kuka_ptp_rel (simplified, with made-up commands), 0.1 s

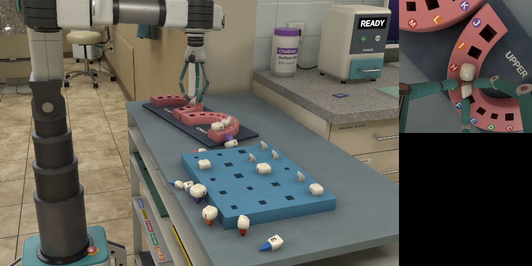R joints 89 4 -99 71 -90 81 123, 528 136 58, 0 0 -100, -55 84 0, 30, tips 0 -22 200, 18 11 199, -19 11 199. Torso joints 364. Base. Camera 66 -1328 527, 29 88 -37, 95 -31 2

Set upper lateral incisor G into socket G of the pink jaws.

PTP_REL {A1 0.55, A2 2.95, A3 0.19, A4 2.31, A5 0.22, A6 0.28, A7 0.55}
